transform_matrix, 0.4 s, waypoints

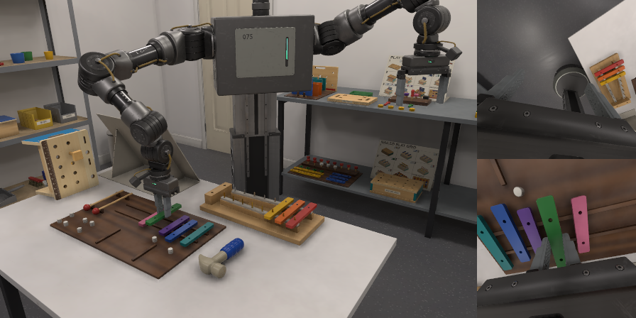R 407 -387 55, 0 0 -100, -67 -74 0, 23. L 537 353 401, 0 0 -100, 0 -100 0, 110. Base. Camera 1507 -284 643, -93 12 -36, 14 99 -3
right matrix: 0.739 -0.674 0.004 0.407 -0.674 -0.739 0.002 -0.387 0.002 -0.004 -1.000 0.055; gripper: 0.023
left matrix: 1.000 0.000 -0.001 0.537 0.000 -1.000 0.000 0.353 -0.001 0.000 -1.000 0.401; gripper: 0.110
base: 0.000 0.000 0.000

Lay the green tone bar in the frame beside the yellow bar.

right matrix: 0.739 -0.674 0.003 0.410 -0.674 -0.739 0.000 -0.309 0.002 -0.002 -1.000 0.107; gripper: 0.000
left matrix: 1.000 0.000 0.000 0.536 0.000 -1.000 0.000 0.354 0.000 0.000 -1.000 0.401
base: 0.000 0.000 0.001
